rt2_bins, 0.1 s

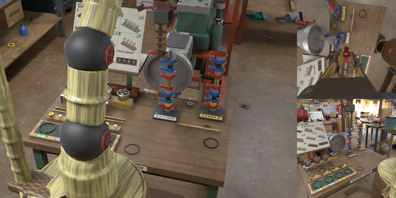R 650 31 1132, 1 0 -100, -95 -30 -1, 25. Camera -550 -412 1806, 75 31 -59, 39 -92 2

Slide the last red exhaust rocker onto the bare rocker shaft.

0 139 120 131 128 127 121 225
